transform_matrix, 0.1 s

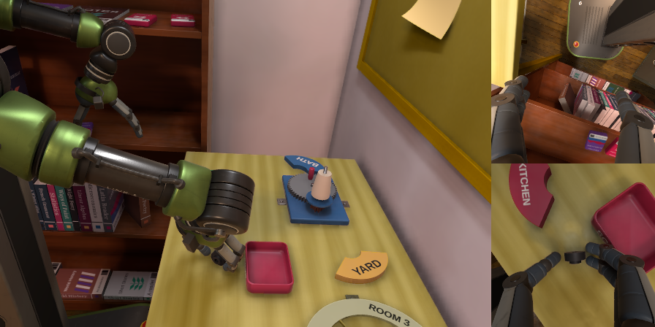R 301 -147 822, 30 25 -92, 70 -71 4, 37, tips 0 -27 145, 12 27 146, -12 27 146. L 106 221 913, 10 0 -100, -100 0 -10, 126, tips 0 75 145, 12 -74 147, -12 -74 147. Camera 174 -642 1339, 28 81 -51, 96 -28 7
right matrix: 0.645 0.702 0.302 0.301 0.658 -0.711 0.248 -0.147 0.388 0.039 -0.921 0.822; gripper: 0.037; thumb: 0.000 -0.027 0.145; index: 0.012 0.027 0.146; middle: -0.012 0.027 0.146
left matrix: -0.001 -0.995 0.097 0.106 -1.000 0.001 -0.001 0.221 0.001 -0.097 -0.995 0.913; gripper: 0.126; thumb: 0.000 0.075 0.145; index: 0.012 -0.074 0.147; middle: -0.012 -0.074 0.147

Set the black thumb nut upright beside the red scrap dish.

right matrix: 0.724 0.683 0.096 0.304 0.679 -0.730 0.071 -0.146 0.119 0.014 -0.993 0.822
left matrix: 0.000 -0.995 0.096 0.106 -1.000 0.000 -0.002 0.221 0.002 -0.096 -0.995 0.913
